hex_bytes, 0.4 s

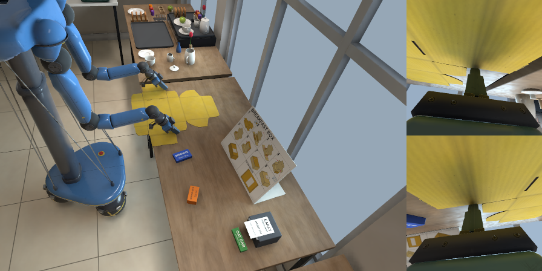R -49 1173 1111, 59 79 16, -26 0 97, 0. L -157 1170 1524, 61 78 16, -25 1 97, 0. Base. Camera 1971, 7 73 68, 100 -9 0

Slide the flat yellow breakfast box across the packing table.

8F284574E7EB8307CFFF194F8497017D085C7CBFFF800800800
